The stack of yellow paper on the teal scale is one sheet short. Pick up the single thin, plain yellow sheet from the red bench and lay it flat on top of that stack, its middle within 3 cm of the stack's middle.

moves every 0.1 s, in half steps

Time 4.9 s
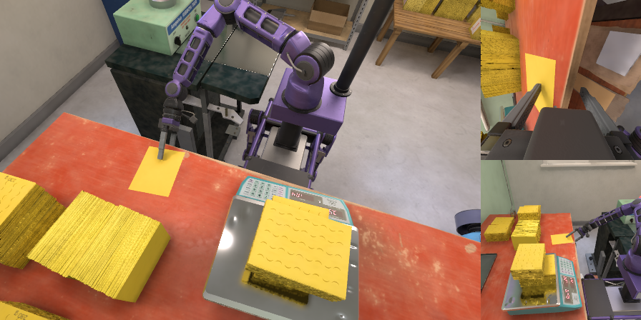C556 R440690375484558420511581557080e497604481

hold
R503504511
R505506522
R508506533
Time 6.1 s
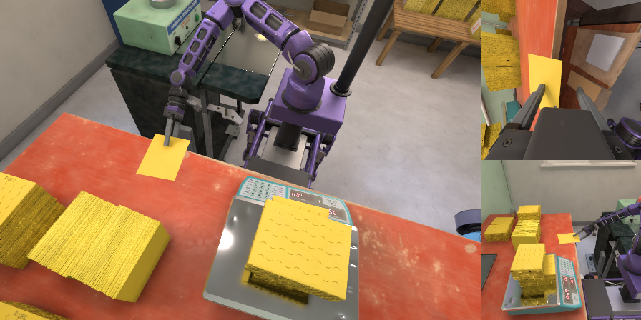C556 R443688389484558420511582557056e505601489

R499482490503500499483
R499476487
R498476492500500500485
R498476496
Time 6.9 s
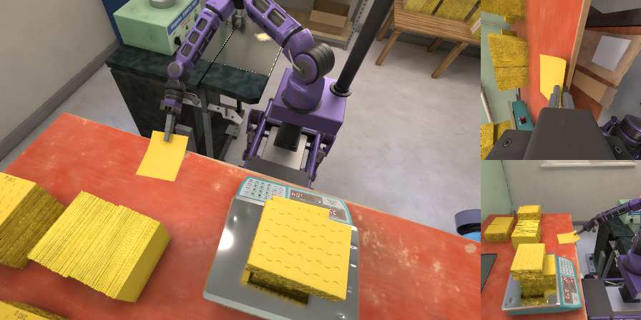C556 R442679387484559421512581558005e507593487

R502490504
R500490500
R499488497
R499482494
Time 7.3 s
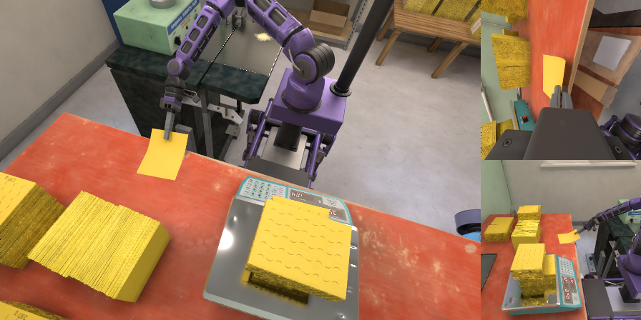C556 R442676388484559421512581558001e507591487

R498474492
R496458483
R497446479
R497454482
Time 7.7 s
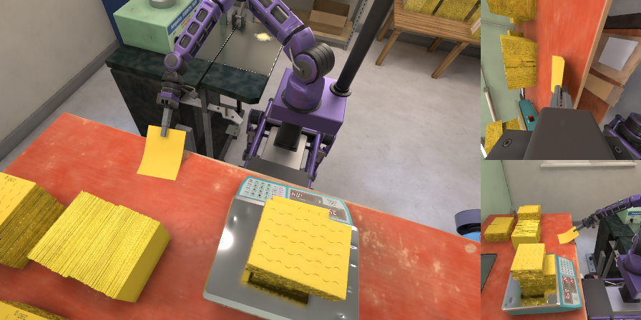C556 R442669385484559421512581558001e508585485

R499468487
R497484493
R499496497
hold
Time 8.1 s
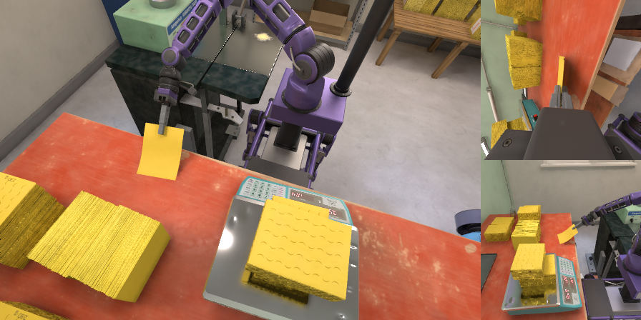C556 R441663383484559421512581558001e509582483

hold
hold
R504492498502496501500
R508480491503494499500
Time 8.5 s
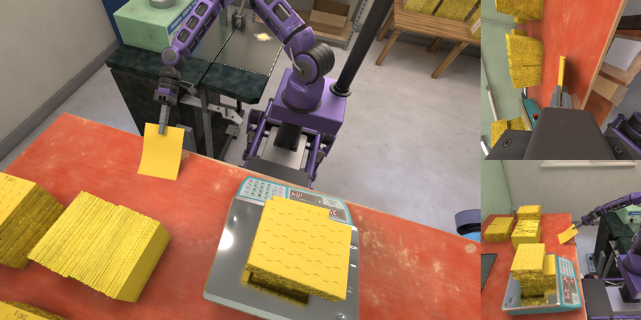C556 R442662382485559421510581558001e509581483

R517460480504490500500
R527442472508486503500
R534426465511480502500
R537416460511478502500
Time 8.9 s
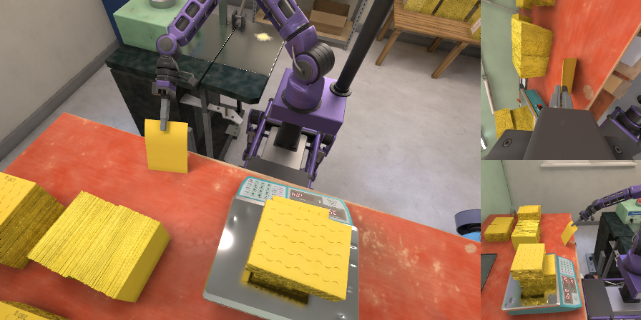C556 R448648376493564424502577564001e512570476

R539410456512476503500
R541410457512476503500
R541410457513476501500e526442443
R541410457512476503500e526448443
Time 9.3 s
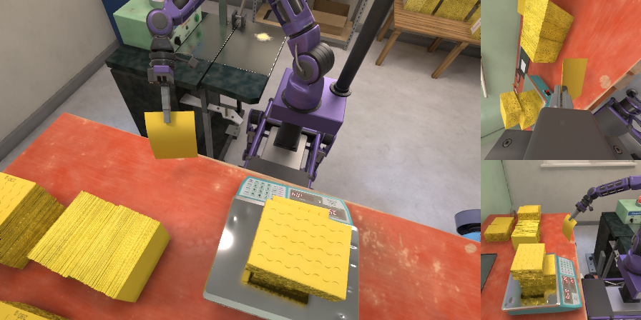C556 R457628367505571430489570571001e518556464

R540410455511476502500e521458447
R538410458511476502500
R541410457511476502500
R545414455511474502500
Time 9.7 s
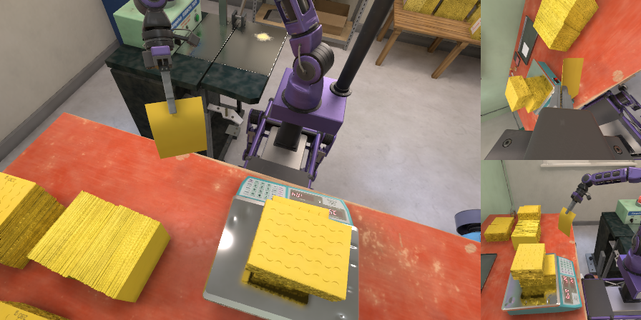C556 R464611358514577437477564573001e522548453

R548418450509474501500
R552422448507474500500
R557426444506474499500
R559432440505474496500
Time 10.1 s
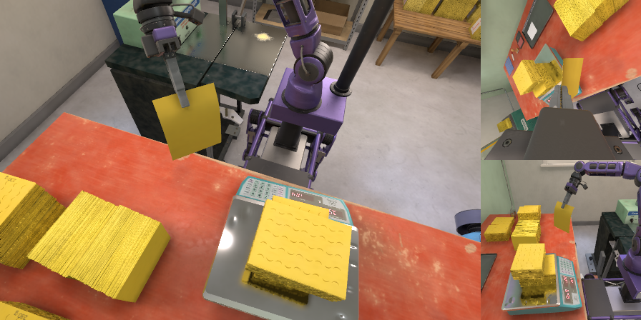C556 R477592345527580447461560570001e521546443

R564440436503474495500
R568446434500472496500
R573454430497472493500
R575462429496474491500e482512439
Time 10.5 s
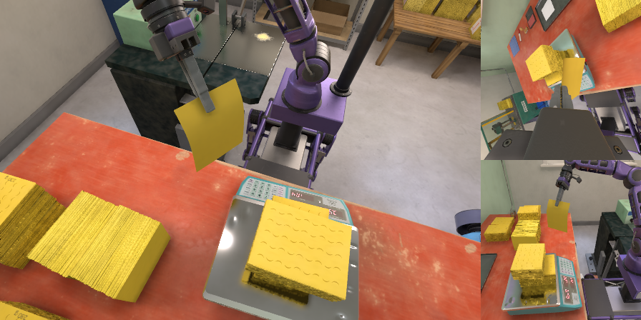C556 R492580330541579454450561561001e516548431

R576470428495476490500
R580474425493476489500
R578482424491476487500
R581490424491476487500
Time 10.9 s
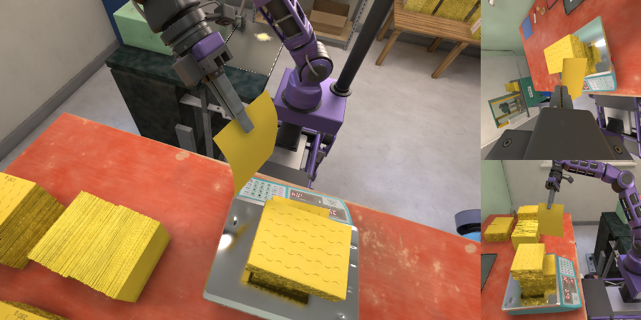C556 R507576316553574459446567550001e512552417

R581496424490478486500
R581498424488480485500
R580500425488480485500
R582502426488480485500
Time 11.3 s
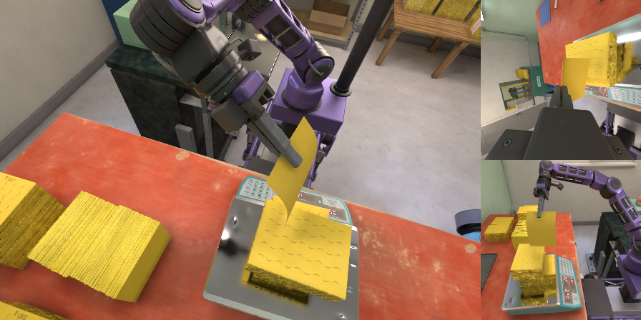C556 R527576297568564464446577534001e509560402

R582502426488480485500e507536422
R579502427488480485500e514538417
R569502435490482486500e517538421
R555504447490486489500e517534435
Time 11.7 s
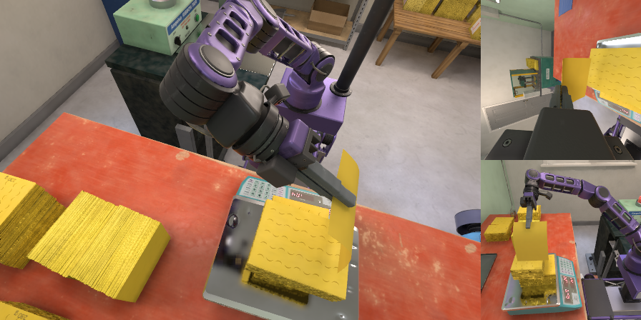C556 R544576282579553471451585520001e512568384

R540502463494490491500
R524502477496494495500
R511500490
hold
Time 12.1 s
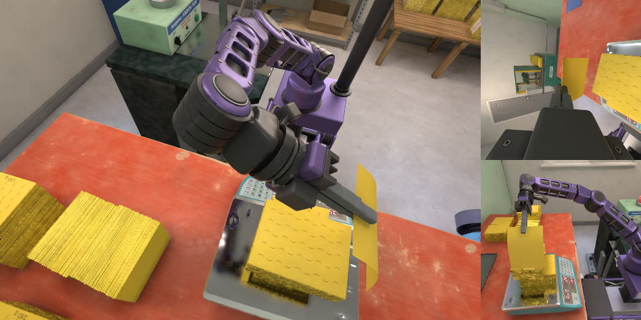C556 R548576278582550473452586516001e515572376

hold
hold
hold
hold
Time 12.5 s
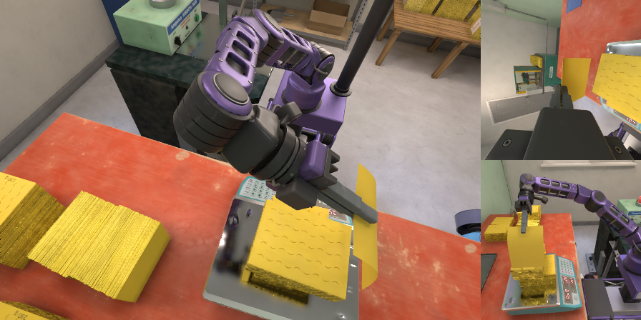C556 R548576278582550472452586516001e515572377

hold
hold
hold
hold
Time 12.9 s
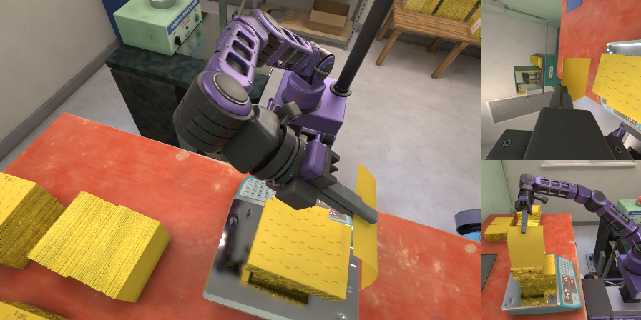C556 R548576278582550472452586516001e515572377

hold
R498502499
R494506498
R489514498
R481528497501502503500
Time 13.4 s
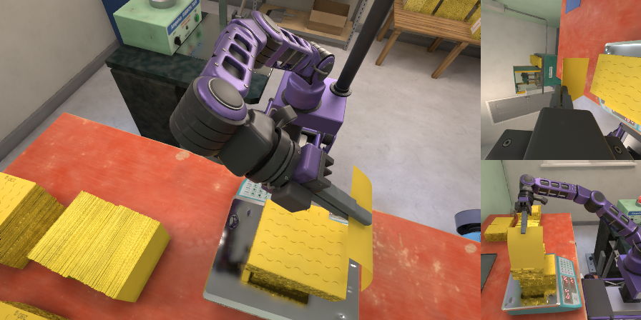C556 R547578278582550472452586516001e514573377

R468542499503502507500
R456550506505502510500
R448552512505502515500
R447552516505500515500
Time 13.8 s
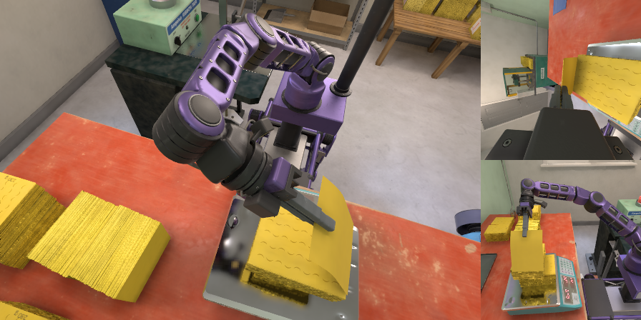C556 R538588279578557473446582519001e511575378

R449554517503500514500
R454552516503500511500
R460548515504500509500
R468544510505500508500
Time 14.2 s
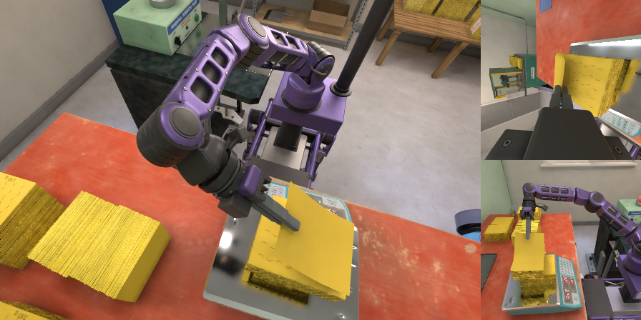C556 R528599282572564474440577521001e507576381

R473538509503500507500
R477538509501500506500
R481538507
R485530505
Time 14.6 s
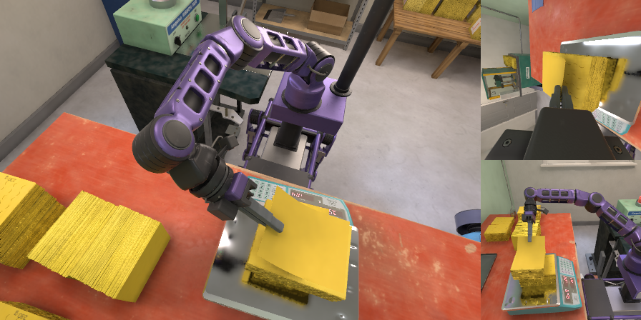C556 R522608284570567475437575522001e505578383

R492520502
R497510501
Re506494499
hold
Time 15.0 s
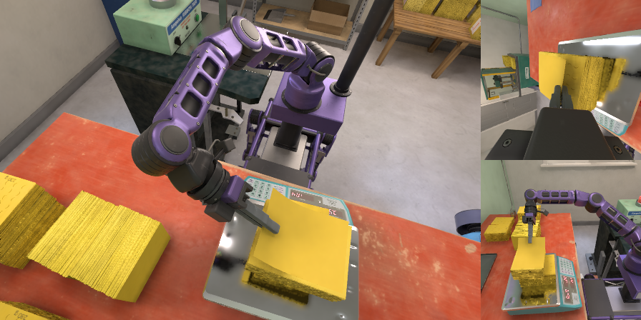C556 R522610285570567475437575523001e504579383

hold
hold
R506494499500500500513
R508488498500500500518
R507490497
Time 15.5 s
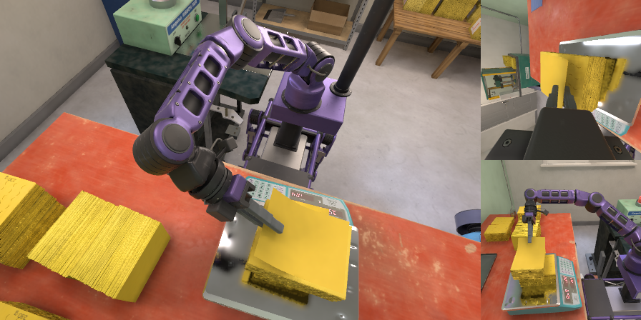C556 R523609284570567475437575523017e505578383

hold
hold
R499500502
R491500504
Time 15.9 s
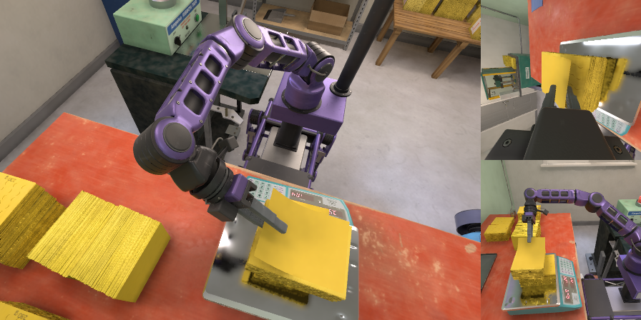C556 R523608284570567475437575523019e505578383

R484498507
R479500508
R476500508
R476500508
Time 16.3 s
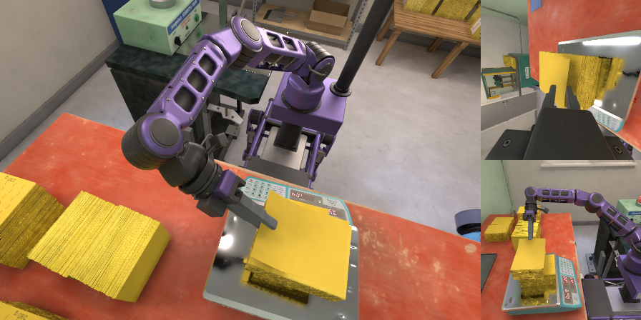C556 R518608286570567475437575522019e504579383

R476500508
R476502508
R474500507500500500505
R473494509
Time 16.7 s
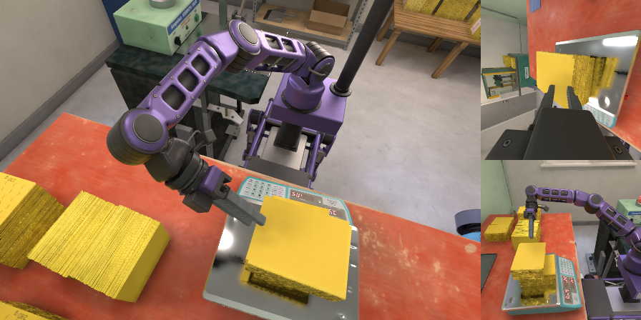C556 R512608288570567475437575523024e503581383

R475488510501500503516
R483476515501508506500
R493464522505516508521
R501454529507522511500
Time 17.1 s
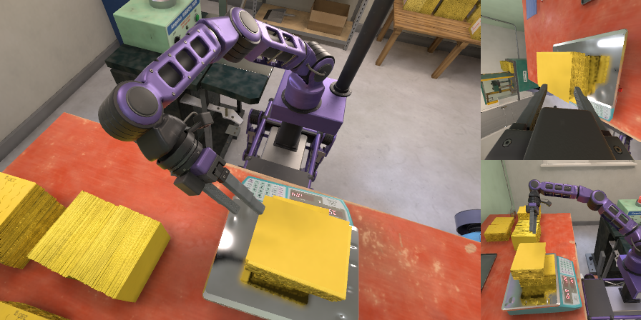C556 R509602292565570471436571529059e503576387

R508456529508528514520
R511458531508528514500
R509464527507524511506
R507474519505518508500
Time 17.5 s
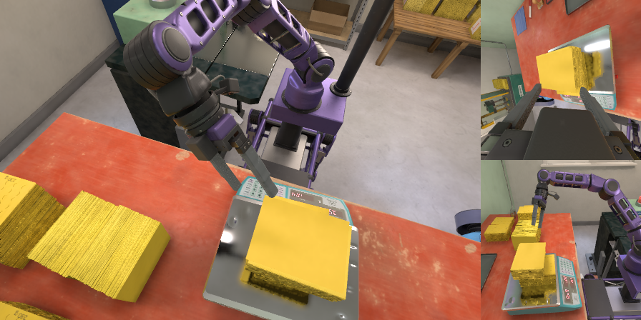C556 R511594298551578464437563545079e508562401

R504484512504510505500
R501494506
R500500500500502500500
hold
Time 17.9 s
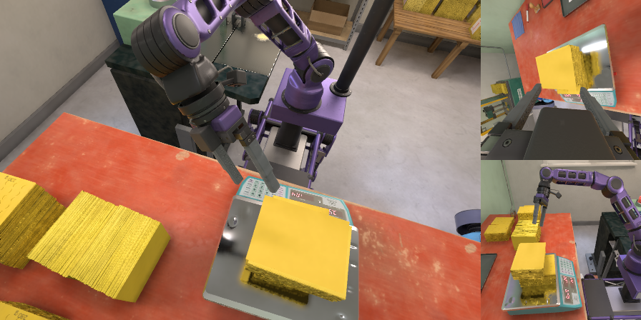C556 R512592299549579462438562548079e510558404

hold
hold
hold
hold
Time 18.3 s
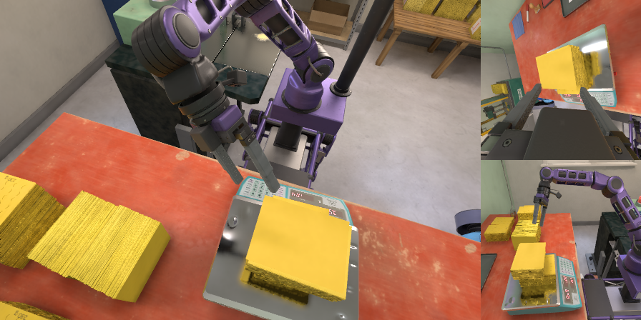C556 R512592299549579462438562548079e510558404

hold
hold
hold
hold
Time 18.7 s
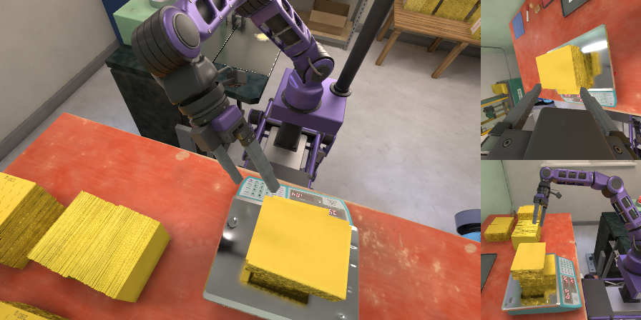C556 R512592299549579462438562548079e510558404

done
